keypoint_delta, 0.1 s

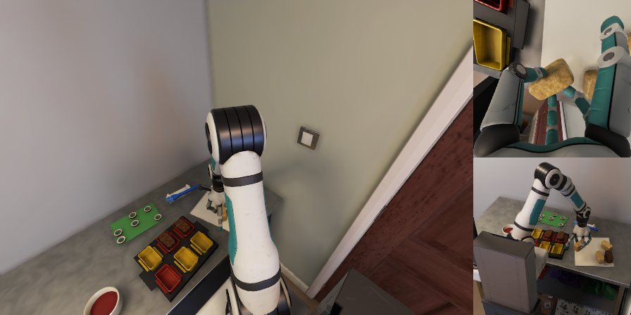R -71 751 553, 0 100 0, 95 0 32, 43, tips 0 -30 147, 101 -33 138, 17 24 146, -17 24 147, -101 -33 139. Base. Camera 866, 0 62 78, 100 0 0

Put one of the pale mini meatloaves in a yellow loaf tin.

R478499472518500498484500503t500506497i494502504m498496498r503495498l506502504 B500500500
